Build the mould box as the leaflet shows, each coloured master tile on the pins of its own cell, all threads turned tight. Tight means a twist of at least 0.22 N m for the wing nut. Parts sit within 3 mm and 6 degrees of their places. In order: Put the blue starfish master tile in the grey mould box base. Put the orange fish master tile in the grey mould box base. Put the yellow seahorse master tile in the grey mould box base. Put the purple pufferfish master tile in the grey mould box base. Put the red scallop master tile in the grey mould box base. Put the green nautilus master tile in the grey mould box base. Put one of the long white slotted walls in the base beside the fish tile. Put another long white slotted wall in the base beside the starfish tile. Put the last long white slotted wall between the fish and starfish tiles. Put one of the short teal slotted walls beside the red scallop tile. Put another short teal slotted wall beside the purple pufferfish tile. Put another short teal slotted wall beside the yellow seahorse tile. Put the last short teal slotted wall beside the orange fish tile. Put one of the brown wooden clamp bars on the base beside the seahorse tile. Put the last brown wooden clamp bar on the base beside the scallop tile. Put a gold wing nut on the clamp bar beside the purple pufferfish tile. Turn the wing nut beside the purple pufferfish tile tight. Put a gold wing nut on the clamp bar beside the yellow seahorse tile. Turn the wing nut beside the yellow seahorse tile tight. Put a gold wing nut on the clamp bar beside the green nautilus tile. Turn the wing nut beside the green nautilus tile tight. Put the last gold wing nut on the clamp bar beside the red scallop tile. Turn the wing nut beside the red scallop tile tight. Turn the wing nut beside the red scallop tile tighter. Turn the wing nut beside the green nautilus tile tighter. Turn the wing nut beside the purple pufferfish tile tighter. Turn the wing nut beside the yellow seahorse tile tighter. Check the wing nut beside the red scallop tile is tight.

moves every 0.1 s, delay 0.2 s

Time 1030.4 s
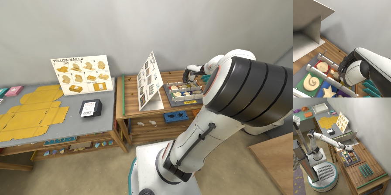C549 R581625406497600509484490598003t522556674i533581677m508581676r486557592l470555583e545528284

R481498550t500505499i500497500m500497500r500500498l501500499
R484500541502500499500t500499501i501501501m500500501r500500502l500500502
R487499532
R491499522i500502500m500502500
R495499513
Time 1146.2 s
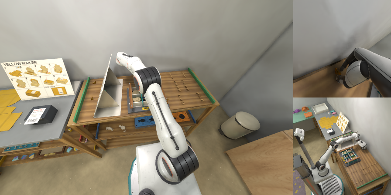C550 R483650453508600506574490566006t522546677i522586678m509562606r486557594l469555585e504565334

Rt500505500i501493500
Rt500505500i501493500
Rt500505500i501493500
Rt500505499i500497499
Rt500506498i501492497m500500499r500500499l501500499
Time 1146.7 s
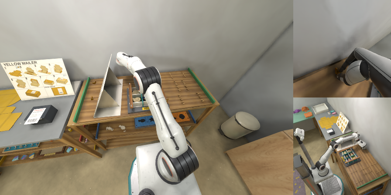C550 R483650453508600506574490566000t522554677i523579679m509562605r486557594l469555585e504564334

Rt501513495i502485494m500500496r500500496l501500496
Rt502521492i503483493m500499495
Rt503523492i503486494m500500495r500500496l501501496
R500498499t503521492i502487494m500500495r500500496l501501496
R500491499i502487494m500500496r500500496
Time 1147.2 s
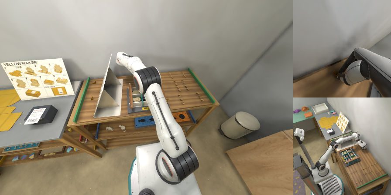C550 R483650453508600506574490566000t521553677i524571678m509561602r486557591l470556582e504565334

R501483499i502487494m500500496r500501496l500501497
R502473499i502488495m500500496r500501496l500501497
R502466499i502489495m500500496r500501496l500501497
R505460496500503500500i502489495m500501496r500501496l500501497
R510458492500507500500
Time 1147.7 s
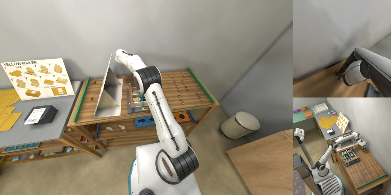C550 R483645453508600506574490566000t521553677i524571678m509562595r486557585l470557577e504563333

R520464483500514500500t504522493i502489495m500502498r499502498l500501498
R531474473500521500500
R538487466499526500500
R543495463498530499500i502489495m500500499r500502499
R545500462498532499500
